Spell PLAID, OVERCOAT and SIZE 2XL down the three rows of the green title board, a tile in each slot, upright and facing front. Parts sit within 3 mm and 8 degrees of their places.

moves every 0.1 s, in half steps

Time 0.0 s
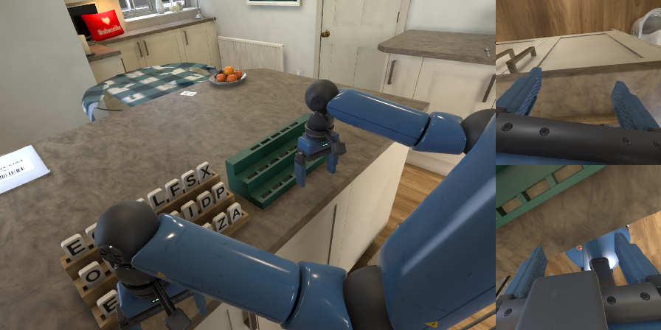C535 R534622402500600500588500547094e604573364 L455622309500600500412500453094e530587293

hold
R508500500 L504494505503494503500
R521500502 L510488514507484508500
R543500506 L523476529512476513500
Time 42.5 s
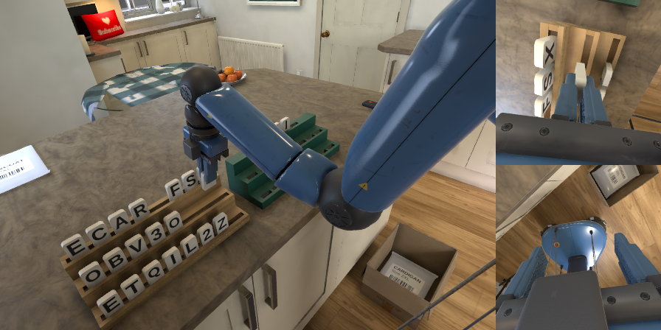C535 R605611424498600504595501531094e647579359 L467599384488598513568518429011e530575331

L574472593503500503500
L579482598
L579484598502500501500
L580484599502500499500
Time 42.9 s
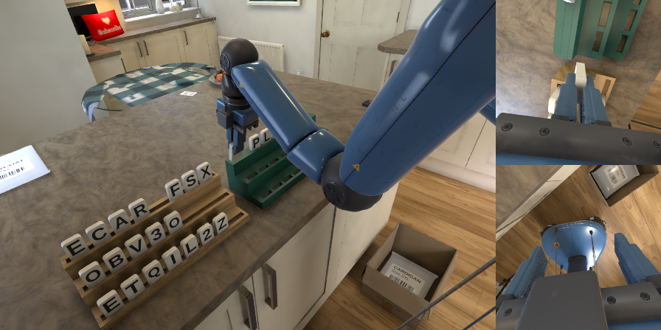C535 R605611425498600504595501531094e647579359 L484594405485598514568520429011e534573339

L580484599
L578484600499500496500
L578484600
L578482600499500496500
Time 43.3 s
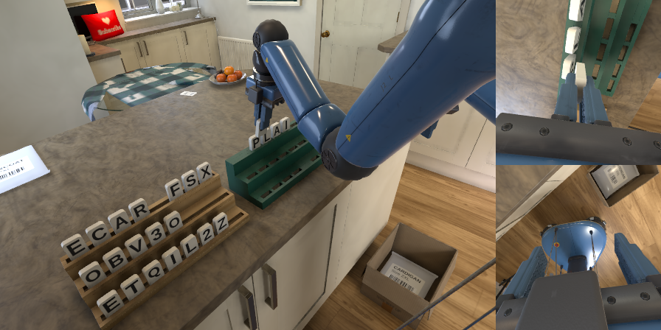C535 R605611424498600504595501531094e647579359 L501590427487598513568518429011e536568354

L578482600497500497500
L577484598496500495500
L574486595493500492500
L563492586493502490500
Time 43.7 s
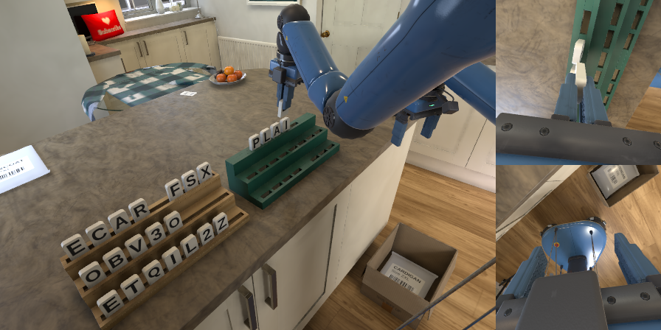C535 R605611424498600504595501531094e647579359 L519587449491599508569512429011e540556371

L548500571490502488500
L528508546490500488500
L511512524493500490500
L502510508496500493500
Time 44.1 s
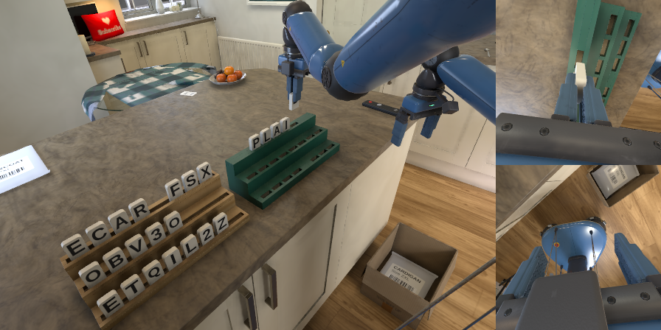C535 R605611425497600504595501531094e647579359 L527589461499600501569501428011e541544383

hold
hold
hold
L500510500
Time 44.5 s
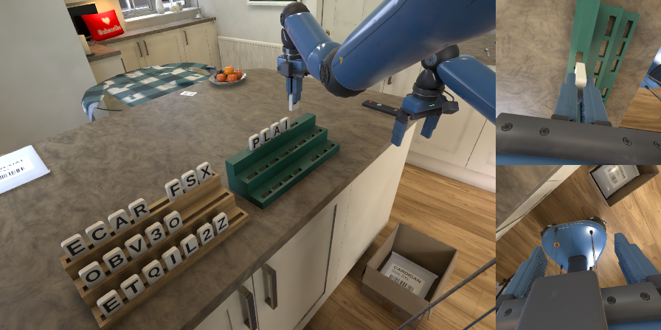C535 R605611424498600504595501531094e647579359 L526589461500600500569500428011e541544383

L500524500
L500542500
L498554501
L499548498
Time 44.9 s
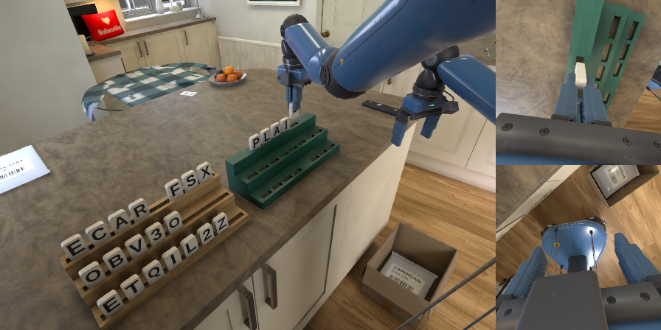C535 R605611424497600504595501531094e647579359 L526598461500600500569500428011e541544382

L499536498
L500526500
L500520500
L500516500
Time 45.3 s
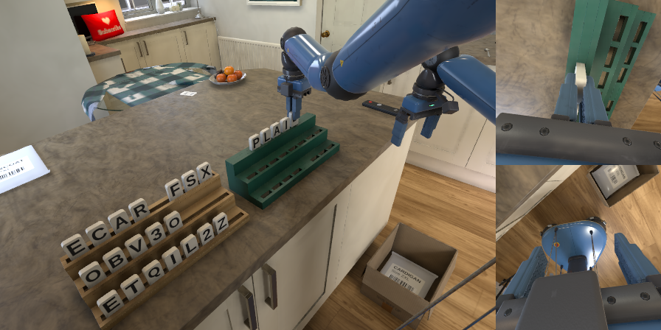C535 R605611424497600504595501531094e647579359 L526605461500600500569500428011e541545382

L500514500
hold
hold
L500500500500500500519
